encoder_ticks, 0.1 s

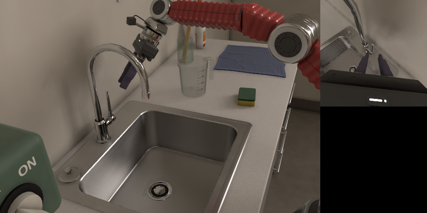R joints 10 45 47 32 68 -54, 838 -12 1085, 43 42 -80, 62 -78 -8, 36. Camera 274 803 1581, 40 -75 -52, -90 -43 -7
2166,2555,2584,2414,2822,1432,36

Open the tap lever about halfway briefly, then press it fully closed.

2198,2497,2664,2426,2824,1391,36
